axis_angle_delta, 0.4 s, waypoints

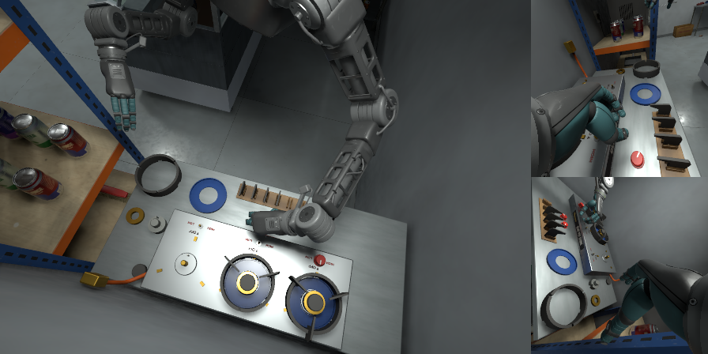R 435 -46 293, 40 2 -91, 30 94 15, 96, tips 15 -12 123, 21 106 124, 4 106 125, -13 107 122. L 329 411 142, -20 -30 -93, -82 57 -1, 22, tips 15 -28 124, 24 -65 125, 6 -66 125, -10 -40 66. Base. Camera 500 552 917, -31 -27 -91, -72 70 4

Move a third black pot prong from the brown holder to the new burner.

right position: 0.0 0.0 0.0
left position: -10.2 -2.4 -4.5; rotation: -0.07 0.12 -0.99 24.9; gripper: 2.1; thumb: 0.0 0.0 0.0; index: 0.0 0.0 0.0; middle: 0.0 0.0 0.0; ring: 0.0 0.0 0.0
base: 0.0 0.0 0.0
